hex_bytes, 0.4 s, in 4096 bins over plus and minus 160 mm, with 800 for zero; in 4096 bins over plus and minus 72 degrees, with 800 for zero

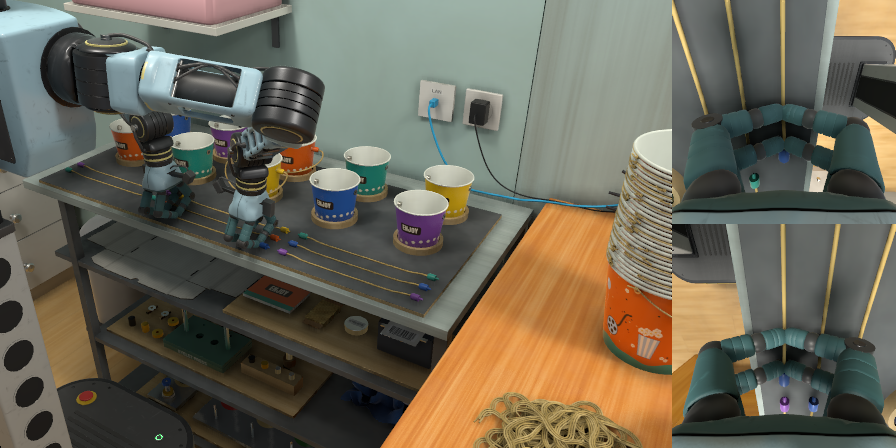R -169 703 1140, -7 100 4, 51 0 86, 0, tips 19 -4 111, 19 7 112, -19 7 110, -19 -7 110. L -356 704 1251, 7 100 -5, -52 0 -86, 0, tips 19 4 111, 19 -7 111, -19 -7 109, -19 7 109. Base. Camera 707, 0 50 87, 100 -1 0

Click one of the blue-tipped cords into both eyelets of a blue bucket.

80B7DE784800800800FFF80080080080080080080080080080080080081582878B800800800FFF800800800800800800800800800800800800800800800
